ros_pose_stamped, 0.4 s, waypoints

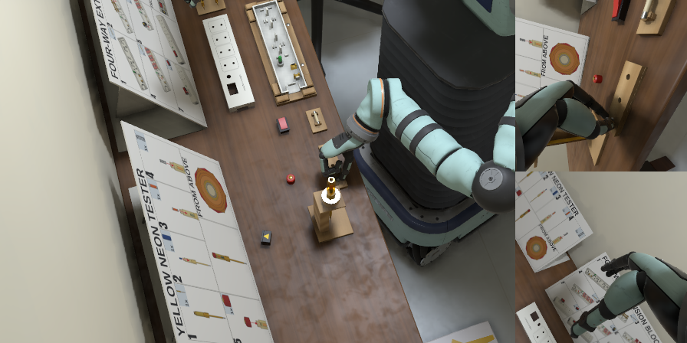R 518 -181 1167, 0 0 -100, 100 0 0, 81, tips 13 -10 103, 18 89 104, 3 90 105. L 463 115 823, 20 40 -89, -89 45 0, 0, tips 13 -32 104, 13 -49 105, 5 -36 60. Base. Camera 922 689 2380, -19 -39 -90, -82 56 -7
right_pose: {position: {x: 0.5182, y: -0.1807, z: 1.1671}, orientation: {x: -0.707, y: -0.707, z: 0.000, w: 0.001}}
right_gripper: {position: 0.0806}
right_thumb: {thumb_x: 0.0126, thumb_y: -0.0103, thumb_z: 0.1033}
right_index: {index_x: 0.0178, index_y: 0.0890, index_z: 0.1043}
right_middle: {middle_x: 0.0034, middle_y: 0.0896, middle_z: 0.1053}
left_pose: {position: {x: 0.4628, y: 0.1153, z: 0.8228}, orientation: {x: -0.512, y: 0.827, z: 0.123, w: 0.197}}
left_gripper: {position: 0.0000}
left_thumb: {thumb_x: 0.0131, thumb_y: -0.0319, thumb_z: 0.1039}
left_index: {index_x: 0.0133, index_y: -0.0486, index_z: 0.1053}
left_middle: {middle_x: 0.0055, middle_y: -0.0364, middle_z: 0.0604}
base: {forward: 0.0000, left: 0.0000, turn_left: 0.000}

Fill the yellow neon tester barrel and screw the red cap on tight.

right_pose: {position: {x: 0.5181, y: -0.1808, z: 1.1671}, orientation: {x: -0.707, y: -0.707, z: 0.001, w: 0.001}}
left_pose: {position: {x: 0.4629, y: 0.1154, z: 0.8273}, orientation: {x: -0.512, y: 0.827, z: 0.123, w: 0.197}}
left_gripper: {position: 0.0003}
left_thumb: {thumb_x: 0.0130, thumb_y: -0.0328, thumb_z: 0.1036}
left_index: {index_x: 0.0133, index_y: -0.0475, index_z: 0.1050}
left_middle: {middle_x: 0.0054, middle_y: -0.0361, middle_z: 0.0599}
base: {forward: 0.0000, left: -0.0002, turn_left: 0.000}
